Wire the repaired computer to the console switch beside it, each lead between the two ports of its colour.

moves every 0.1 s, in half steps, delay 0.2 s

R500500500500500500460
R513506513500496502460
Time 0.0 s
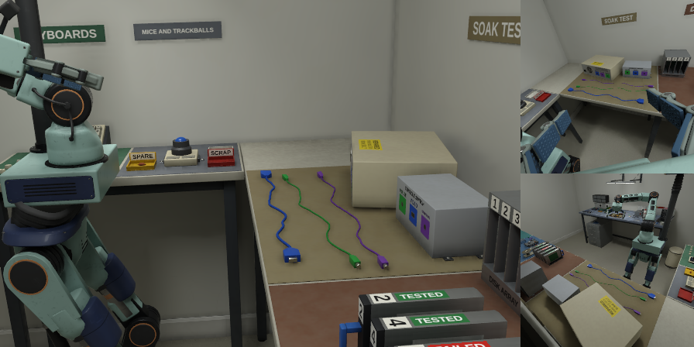C516 R423527504581539544551489415138e314500544

R531516532500492502460
R552528554498486504460
R568534571498482506460
R579538580496480506460e531486455
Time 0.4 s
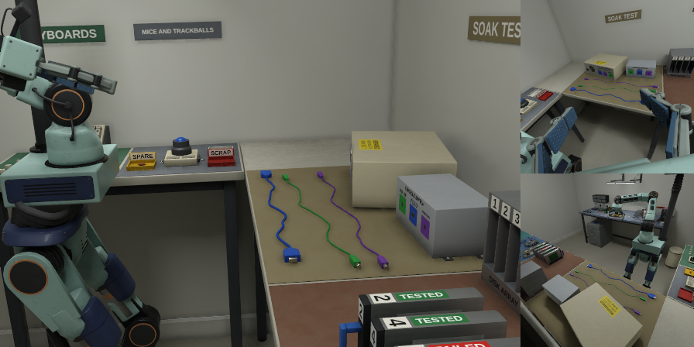C516 R429530510578540548556490418107e316499542

R581540582496480506460e538488447
R579540582496480506500e551484440
R579542582496478506500
R579540580496480506500
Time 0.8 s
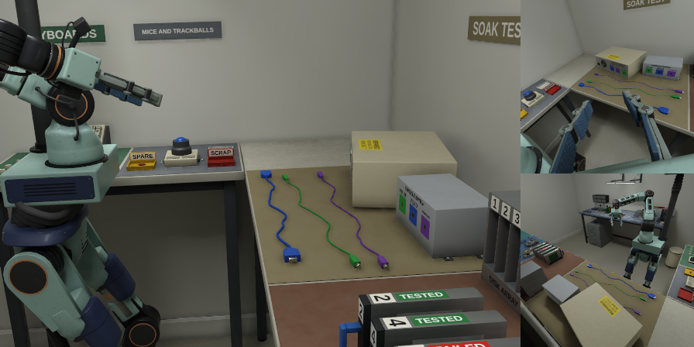C516 R447539528567545559569492428052e324495530

R579540582496480506500
R579540580496480506500e593486428
R579540580496480504500
R581540580496480504500
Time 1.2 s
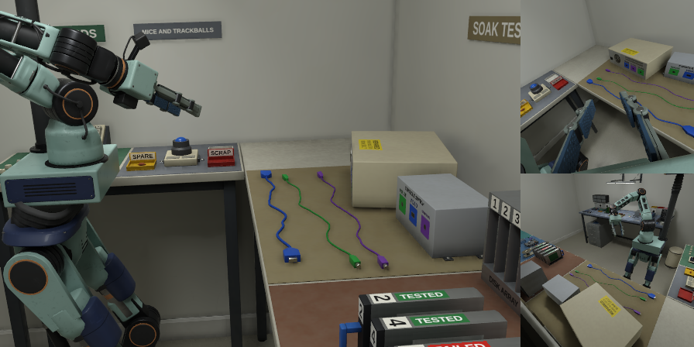C516 R464548545554549568580494441052e343491515

R581540580494480504500
R580540578494482504500
R578540578494482504500
R580542578494484502500e639510477
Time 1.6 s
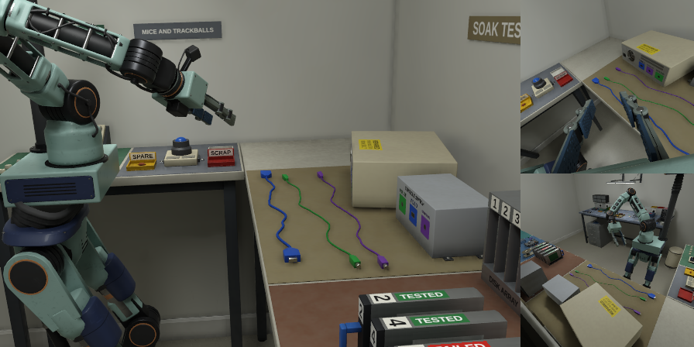C516 R481557563540553574589496455052e371488503

R580544576494484502500
R580544578496484502500
R580546578496486502500
R580548578494486502500
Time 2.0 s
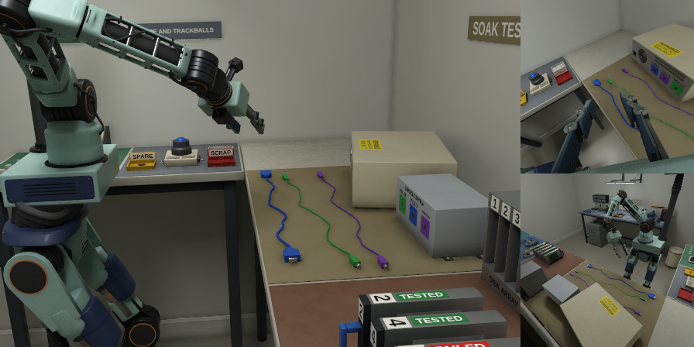C516 R498566580528557577595497468052e402492500

R580548576494486502500
R583550580494488500500
R580552578496488500500
R576554578496488500500
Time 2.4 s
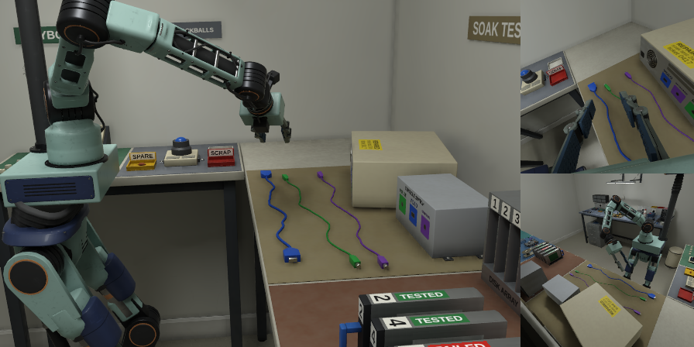C516 R516577597518560578598499479052e431499507

R574556576494488500500
R566554577494488500500
R556552570496490500500
R537544557496492500500
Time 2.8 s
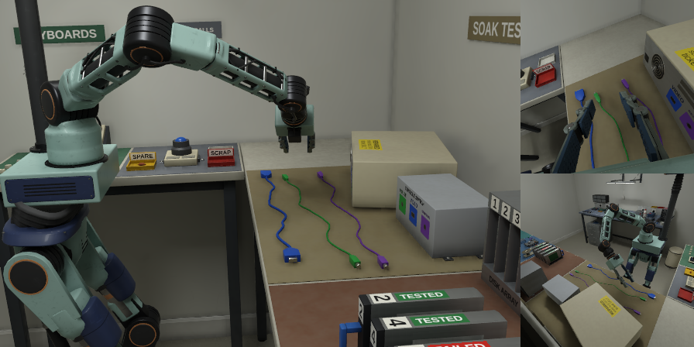C516 R531588614508563578599500490052e454510521

R520536545496494500500
R508522525
hold
R500500500
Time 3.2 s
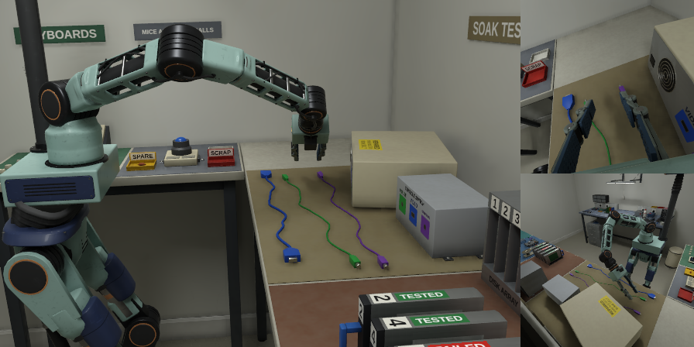C516 R536596624503564576600500495052e463517531

hold
R500500500500500500477
R511506509
R528514526502498500500
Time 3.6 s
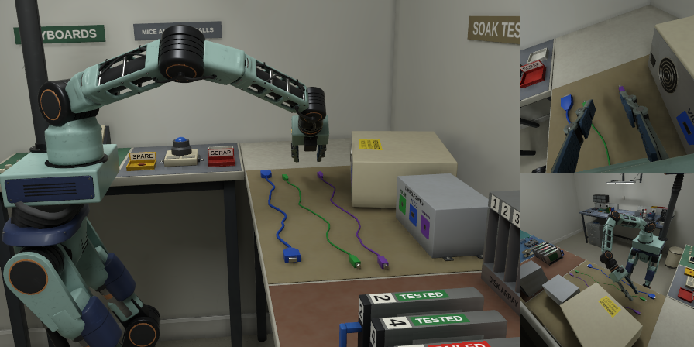C516 R536596624504564576600500495050e463517530

R541524541502496500500
R548534548502496500500
R540542545500498500500
R523552534
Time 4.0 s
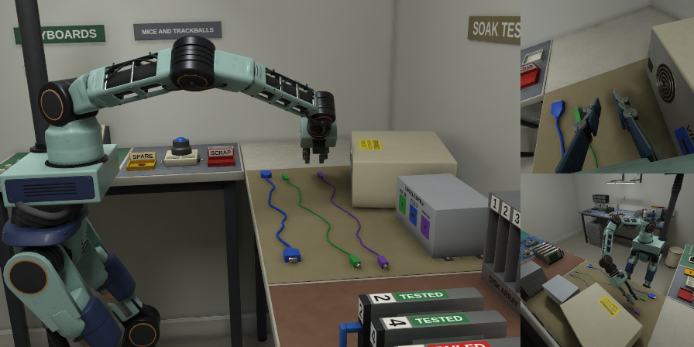C516 R544601632502563577600500498029e470525539

R508546519
R503536510
R502520504
hold
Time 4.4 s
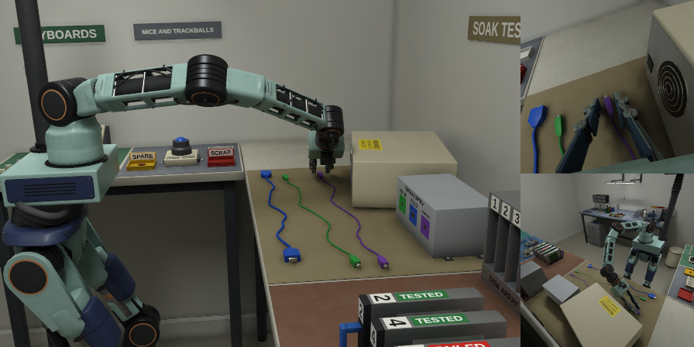C516 R547611637501564577600500498029e473533545

hold
R500500500
R500500500500500500471
hold
R500500500
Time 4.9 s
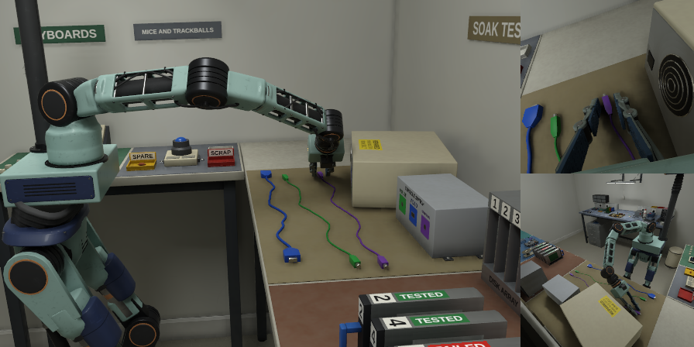C516 R547612637502564577600500498029e473534546

hold
hold
hold
hold
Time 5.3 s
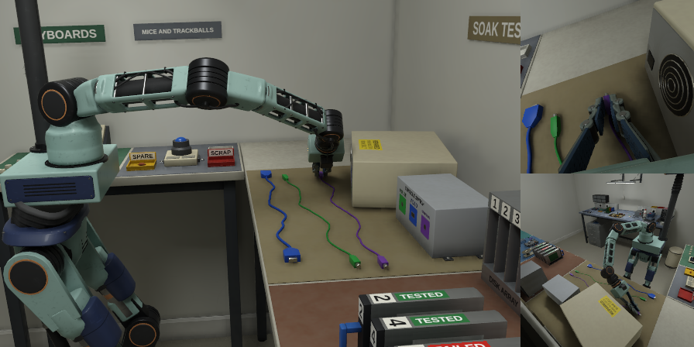C516 R547612637502564577600500498012e473534546

R500482496500504500500
R497454492500512500500
R494436480500528500500
R489440467500544500500
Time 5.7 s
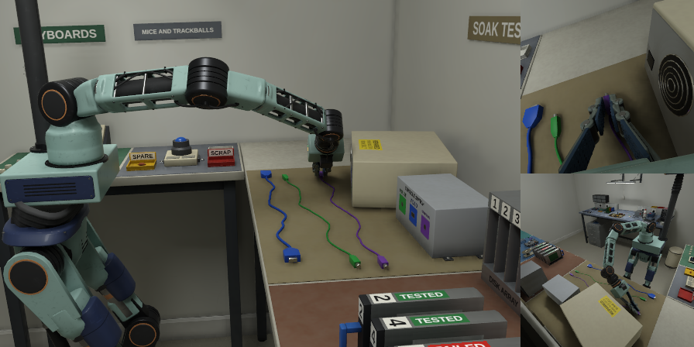C516 R547609637504563577600500495012e472529543

R485456457500552500500
R484472453500556500500
R484484455500554502500
R484488453500556502500
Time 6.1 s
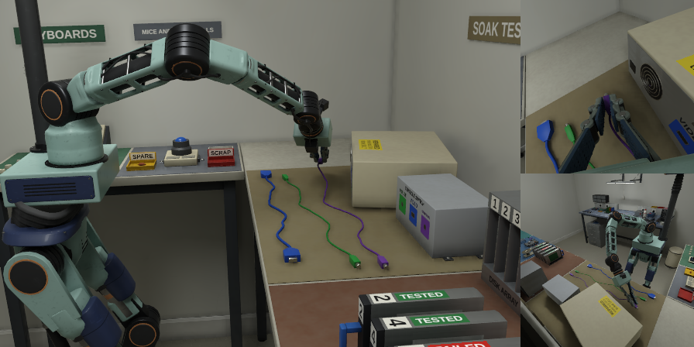C516 R544597629529563572593500463012e461509532

R486492451500556500500
R486496453498556500500
R486498451498556500500
R486496453498556500500
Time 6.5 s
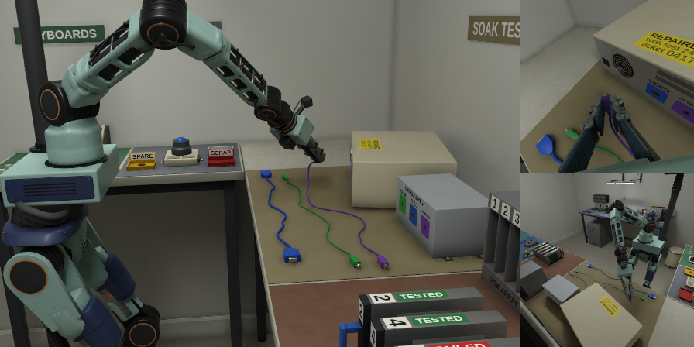C516 R541595619556563554569500428012e452494534

R488498451500556500500e492474531
R490500453500556500500e505502510
R492502452498558500500e520526494
R496506454498556500500e533546489
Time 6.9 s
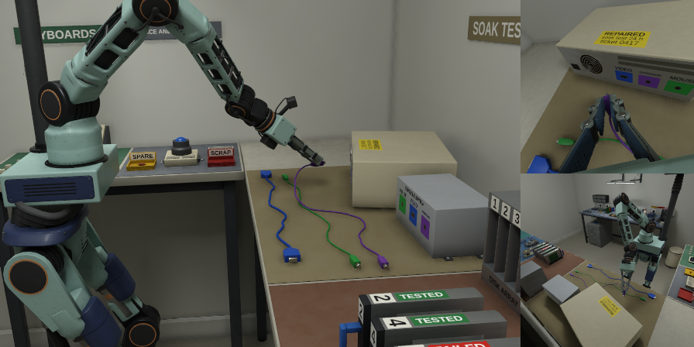C516 R538594608573563526533501406012e450489539

R513518461498550500500e546560498
R536532473500542500500e555576506
R547532484500528500500e545568506
R545520490500514500500e527544506
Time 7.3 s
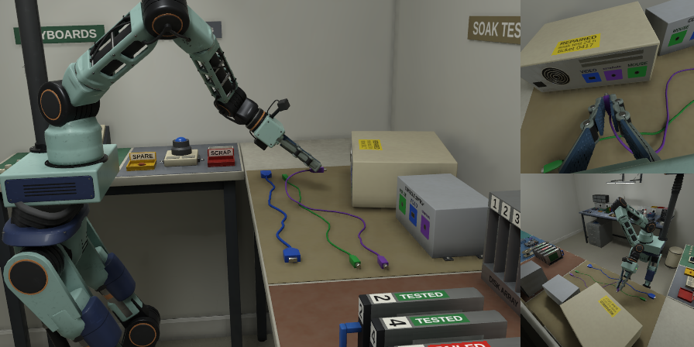C516 R539597599577564495494500400012e459501539

R534506493
hold
hold
hold
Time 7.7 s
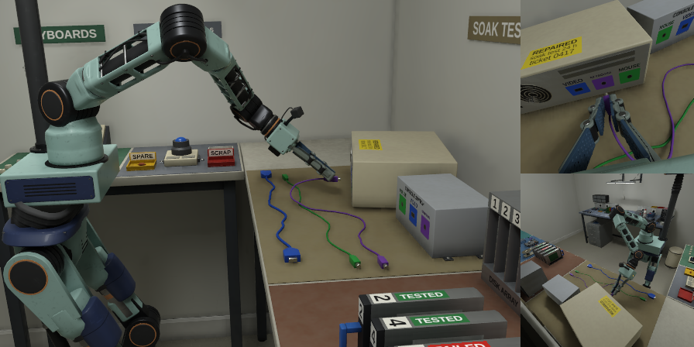C516 R547601597576564488484500401012e463507539

hold
R514498499500502498500
R526498498
R528500498
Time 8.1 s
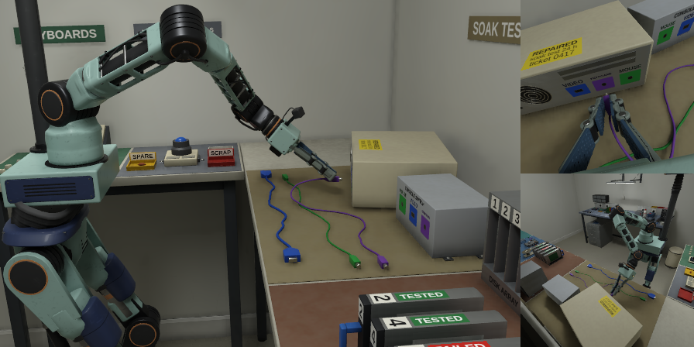C516 R547601597576564488484500401012e463507540

R522500498
R512498497
hold
hold
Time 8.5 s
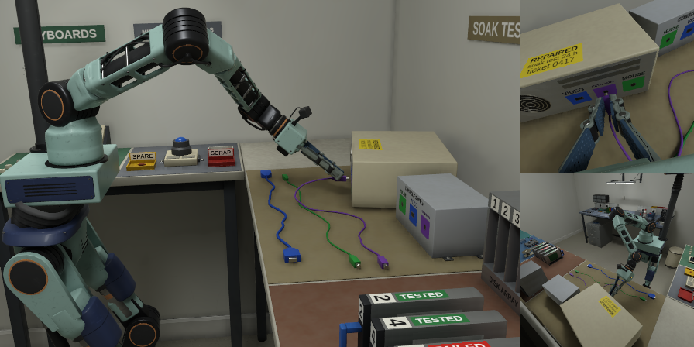C516 R552601596576563487483500401012e464508540

R500500500500502500500
hold
hold
R504500500502500504500
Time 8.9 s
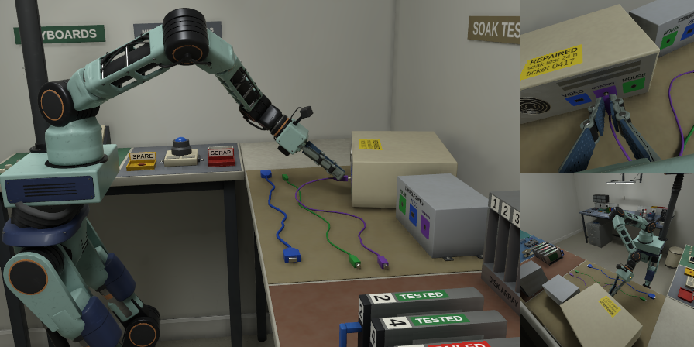C516 R552601596576563487483500401012e464509540

R510500499503500508500
R514500499
R516502499
R520502498
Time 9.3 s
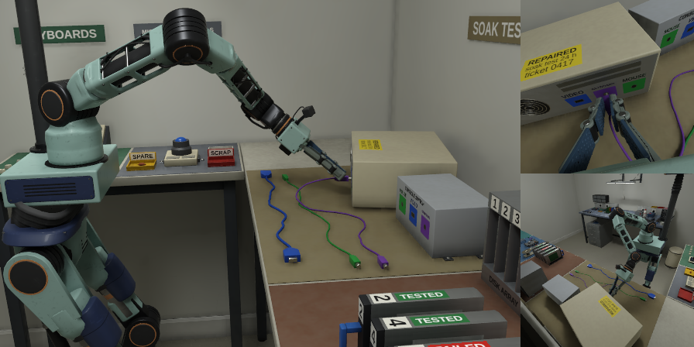C516 R553601596574566487482501402012e464508540

R522504496500498496500
R524504496
R524504496
hold
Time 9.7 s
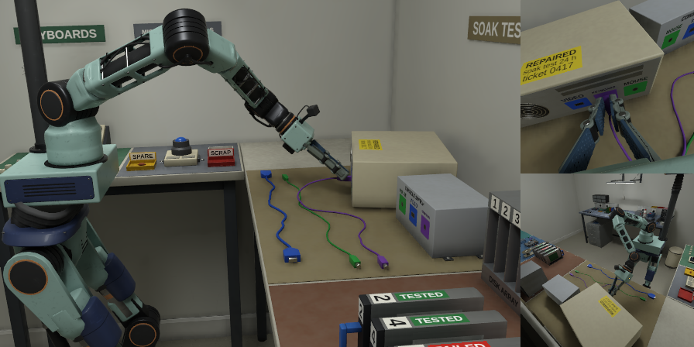C516 R555601596574566488483500401012e464509540

hold
R516502499500500498500
R508500499e498494504
R502500500500500498500
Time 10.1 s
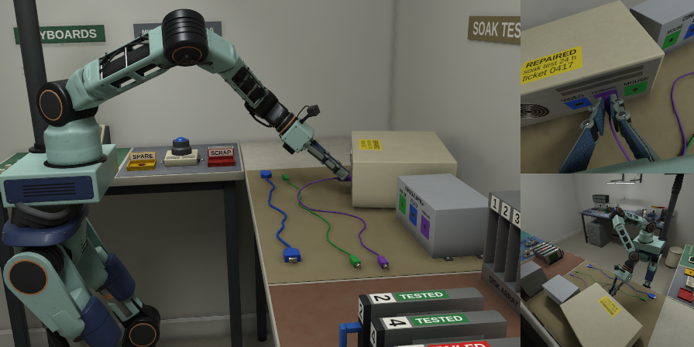C516 R555601596574567488483500401012e464509540

R498500500
hold
R498500500500500500500
hold
